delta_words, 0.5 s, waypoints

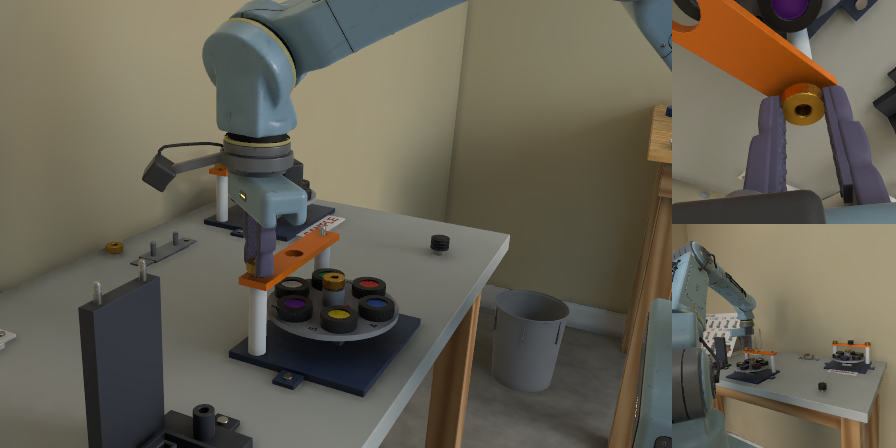R -68 254 644, 0 100 0, 44 1 -90, 21. Base. Camera 367, 2 32 95, 100 -5 0

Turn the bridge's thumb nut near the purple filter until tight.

R left 2 up 1 away 2 ccw 7 open 12 B500500500
